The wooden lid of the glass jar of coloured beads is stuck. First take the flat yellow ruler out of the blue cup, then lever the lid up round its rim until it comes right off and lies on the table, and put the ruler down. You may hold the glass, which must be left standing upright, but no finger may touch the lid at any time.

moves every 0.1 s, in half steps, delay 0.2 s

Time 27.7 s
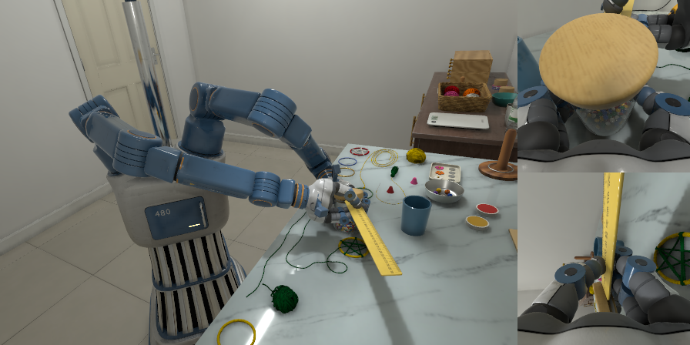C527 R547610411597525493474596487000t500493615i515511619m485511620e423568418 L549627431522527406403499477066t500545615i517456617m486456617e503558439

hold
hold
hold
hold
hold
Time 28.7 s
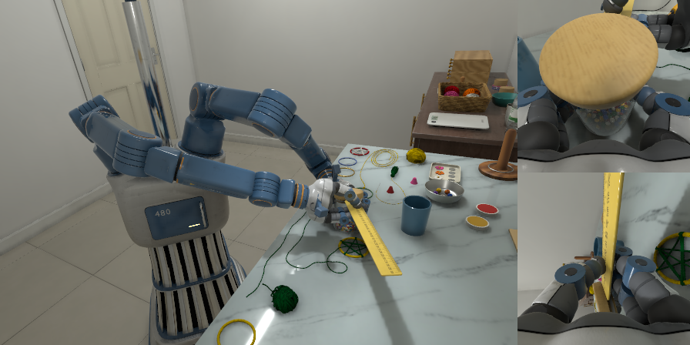C527 R547610411597525494474596487000t500493615i515511619m485511620e423568418 L549627431522527406403499477066t500545615i517456617m486456617e503558439

hold
R502500501501500503500 L499508502t500476493i499521495m499521495
L499502502t500491499i500507499m500508499e506490506
R502500501501500503500 L499502502t500501500i500499500m500500501e511480510
R499498502501498503500 L499502502t500501500m500499500e511486510
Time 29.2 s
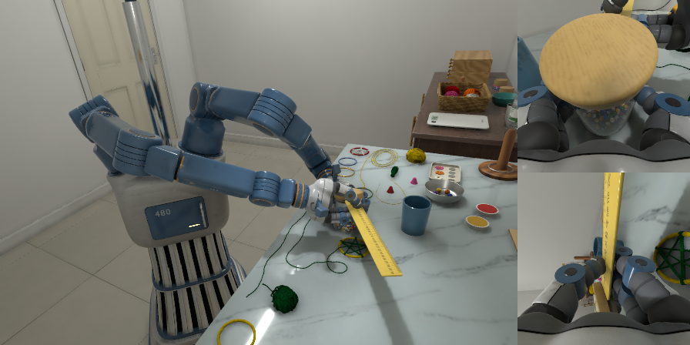C527 R548610411596526494473596488000t500493615i515511619m485511620e423568418 L549627431522527406403499477066t500545615i516456617m486455617e503557439

L497500501t500502500i500499500m500499500e506490506
L497500503t500502500i500499500m500499500e509488510
L495498515t500506500i500495500m500496500e518484516
Rt501523479 L494494532t500512500i499489500m499489500e527480526
L488492547t500515500i499484499m499484499e535478535
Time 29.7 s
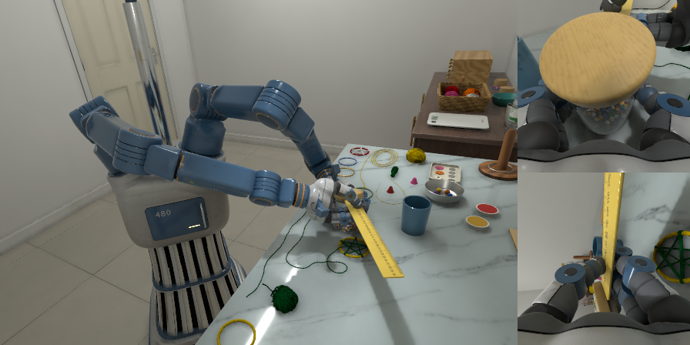C527 R547610411596527495472595489000t500493615i515511619m485511620e423567418 L549627431522528407403499477072t500548615i517453617m486453617e506553442

R501498504500502500500 L487490557t500517501i499483500m499483500e542474546
R497490509491510501500 L490478562504498501500t500511501i499487500m499487500e539460553
R489480513482520502500e535400539 L494464561506498502500t500508500e531438557
R484476509480528504500e541396554 L505442554511496504500e516404566
R484476509480530504500e538416561 L516424546517496506500e490382560
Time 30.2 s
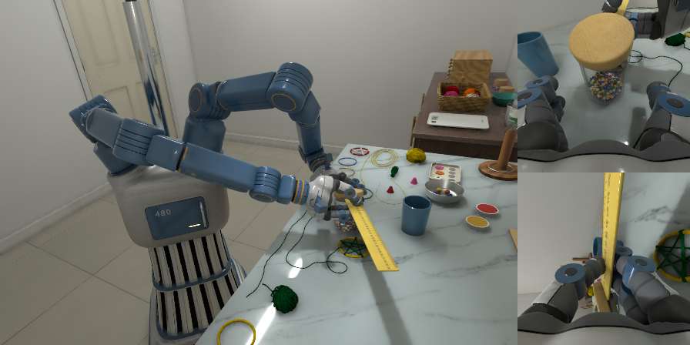C527 R547609412595528489471595486000t500493615i515510619m485511620e425562420 L546623446524530407403499475110t500567617i515434618m485433618e515545453

R485476512479528506500e537432565 L524416542520496504500
R489478515479528506500e534446568 L532420542520494504500
R492480516478528508500e535460571 L544428546517494506500
R494480519480528510500 L550434551513496504500
R495480521482528511500 L554438552513496504500
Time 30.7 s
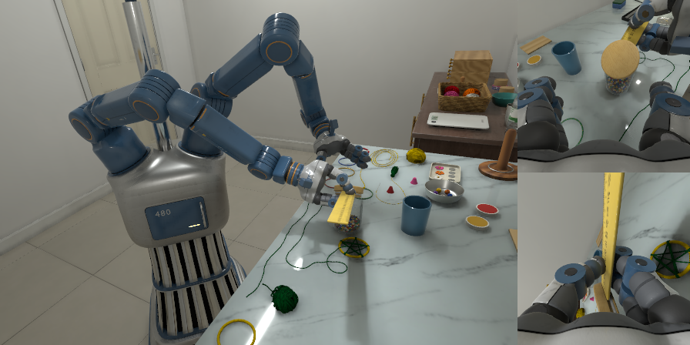C527 R543602416588526459462590476000t500493615i515511619m485511620e435540436 L552602458526545415404500470114t500570616i515432618m485432618e511518467

R499482523482528511500 L550442551513496504500
R503482522484522509500 L539456541509496503500
R507484523487516508500 L527470526508496501500e496494505
R510486520489510509500 L515486511
R513486519489504507500 L504496501
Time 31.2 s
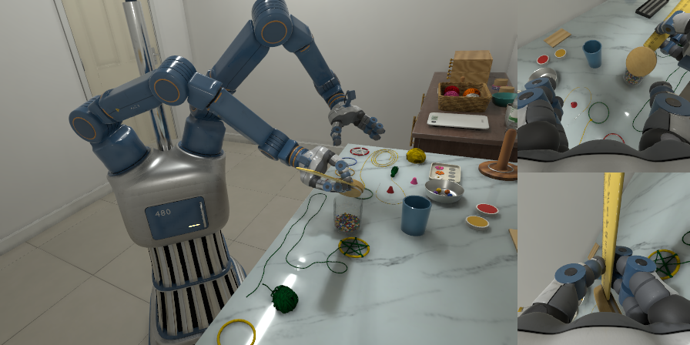C527 R543597421573525437449581472000t500493615i515511619m485511620e443535453 L565587471527555421406499467114t500570616i515432618m485432618e506507475

R514486522489500507500
R513488523489500507500
R514490522492500506500
R513494519494500504500
R513496519
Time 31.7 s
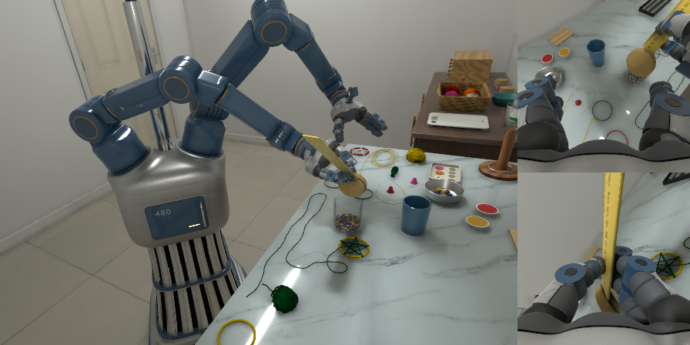C527 R547594427570523432442574466000t500493615i515511619m485511620e446536461 L566586472528556422406500466114t500570616i515432618m485432618e506507474

R513498517
R509490511
R503478505
R500468500
R498466499
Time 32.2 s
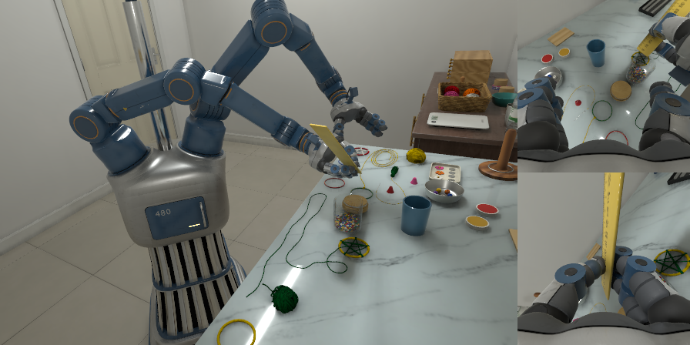C527 R550592431569522432441573465000t500493615i515511619m485511620e447538464 L566586472528556422406500466114t500570616i515432618m485432618e506507474

R498470499
R500478500
R500488500
hold
hold
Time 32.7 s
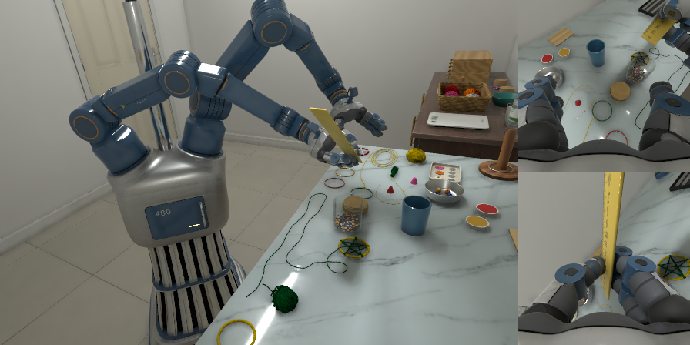C527 R550584431569522432442573465000t500493615i515511619m485511620e445533464 L566586472528556422406500466114t500570616i515432618m485432618e506507474

hold
hold
hold
R497498501
L498498499
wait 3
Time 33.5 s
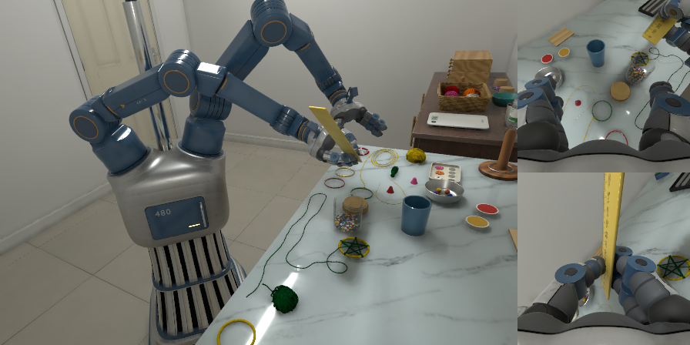C527 R549584431569522432442573465000t500493615i515511619m485511620e445533464 L566586472528556422406500466114t500570616i515432618m485432618e506507474

R479498487507498504500
R455496470514498509500
R439498456518496515500t501523479i499475480m499473478e455438459
R433506454523496518500 L500500500
R440514459527496520500
R449524464529496520500
